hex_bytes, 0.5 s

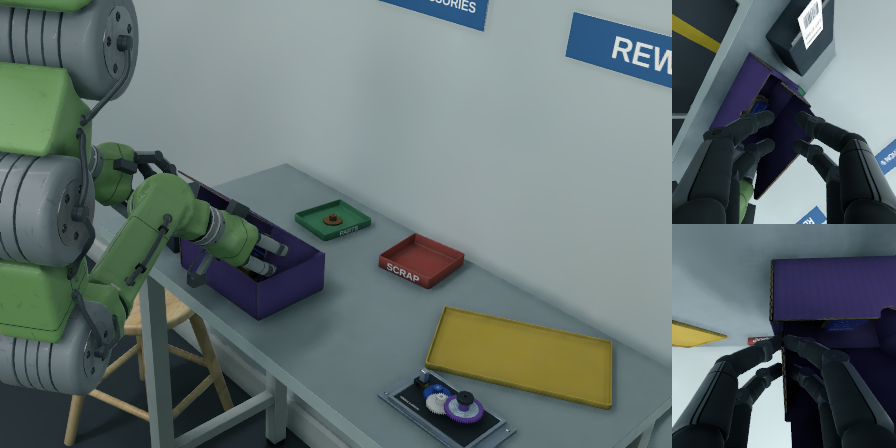R -70 675 1104, 57 62 54, -69 0 72, 0, tips 18 -7 146, 18 6 146, -18 7 146, -18 -7 147. L -247 599 1156, 58 57 58, -4 -69 72, 22, tips 18 19 146, 18 -19 147, -18 -19 146, -18 19 146. Base. Camera 1581, 2 48 87, 100 -5 0

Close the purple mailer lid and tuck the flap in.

800800800800800800FFF8008008008008008008008008008008008006E28877AB75C798C38D30800800800800800800800800800800800800800800800
